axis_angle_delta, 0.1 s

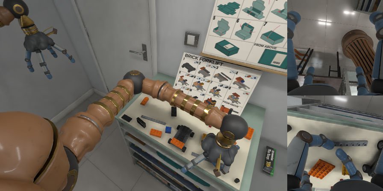R 101 -764 30, 1 1 -100, 100 5 1, 12, tips 0 -16 163, 146 0 157, 0 16 163, -141 0 162. L 745 -120 335, 0 0 -100, 0 -100 0, 195, tips 0 110 179, 110 0 179, 0 -110 179, -110 0 179. Base. Camera -73 -448 748, 69 -14 -71, -29 -95 -9

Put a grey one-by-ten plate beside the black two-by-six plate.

right position: 0.0 0.0 -0.9; rotation: -0.94 0.16 0.29 0.1; thumb: 0.0 0.0 0.1; index: 0.0 0.0 0.0; middle: 0.0 0.0 0.0; ring: -0.3 0.0 -0.3
left position: 0.0 0.0 0.0
base: 0.0 0.0 0.0
